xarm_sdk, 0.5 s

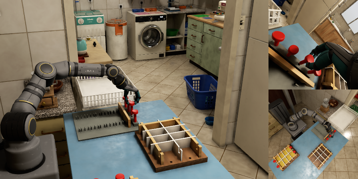R 583 284 108, 0 0 -100, 100 -2 0, 25, tips 13 19 104, 20 58 105, 5 56 105. Base. Camera 190 -1015 752, 28 88 -39, 95 -31 -2
arm.set_servo_cartesian([583.1, 283.8, 108.2, -180.0, -0.3, 88.9])
arm.set_gripper_position(266)
arm.move_thumb(12.8, 19.4, 104.4)
arm.move_index(19.7, 58.0, 105.2)
arm.move_middle(5.0, 56.5, 105.5)
base.move(0.0, 0.0, 0.0)

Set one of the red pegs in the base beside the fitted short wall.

arm.set_servo_cartesian([597.2, 217.1, 182.7, -179.9, -0.3, 88.9])
arm.set_gripper_position(112)
arm.move_thumb(13.5, 32.5, 101.5)
arm.move_index(18.9, 51.4, 103.5)
arm.move_middle(4.9, 49.2, 103.2)
base.move(0.0, -0.1, 0.0)
